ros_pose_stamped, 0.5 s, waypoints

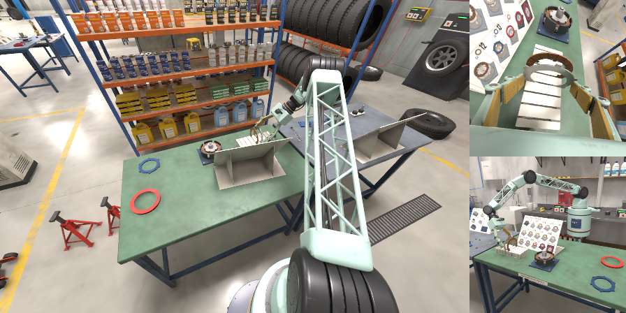R 910 -364 940, 15 64 -75, 98 0 19, 127. Base. Camera 55 179 1712, 66 -27 -71, -38 -93 0
pose: {position: {x: 0.9099, y: -0.3639, z: 0.9404}, orientation: {x: -0.637, y: -0.685, z: -0.306, w: 0.176}}
gripper: {position: 0.1268}
base: {forward: 0.0000, left: 0.0000, turn_left: 0.000}

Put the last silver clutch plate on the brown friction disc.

pose: {position: {x: 0.9108, y: -0.3495, z: 1.0210}, orientation: {x: -0.651, y: -0.710, z: -0.242, w: 0.119}}
gripper: {position: 0.1205}
